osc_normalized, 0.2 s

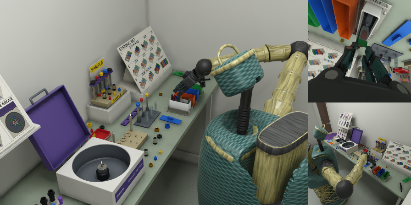R 660 -265 937, 62 16 -77, -38 92 -12, 25. Base. Camera -598 977 1922, 66 -55 -52, -65 -76 -2

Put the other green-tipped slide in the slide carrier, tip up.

[0.010, -0.021, -0.021, 0.046, 0.018, -0.001, 0.61, 0.000, 0.000, 0.000]
